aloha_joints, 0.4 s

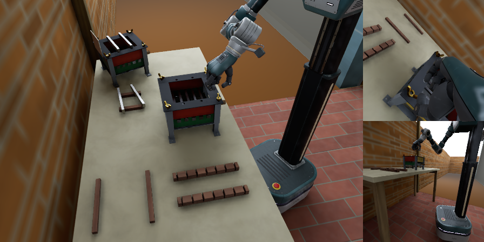R joints 30 22 -48 115 5 -96 56, 503 -25 1022, 3 0 -100, 99 -11 3, 14, tips 17 27 107, 18 67 107, 6 44 74, -10 40 66, -21 39 60. Torso joints 863. Base. Camera 995 590 1594, -34 -65 -68, -86 51 -4
[0.519, 0.378, -0.841, 2.016, 0.086, -1.681, 0.983, 0.15, 0.017, 0.027, 0.107, 0.018, 0.067, 0.107, 0.006, 0.044, 0.074, -0.010, 0.040, 0.066, -0.021, 0.039, 0.060, 0.863, 0.000, 0.000, 0.000]

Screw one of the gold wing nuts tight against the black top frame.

[0.561, 0.368, -0.819, 2.050, 0.120, -1.752, 0.966, 0.15, 0.017, 0.026, 0.106, 0.017, 0.067, 0.107, 0.006, 0.043, 0.075, -0.010, 0.041, 0.066, -0.022, 0.039, 0.059, 0.863, 0.000, 0.000, 0.000]
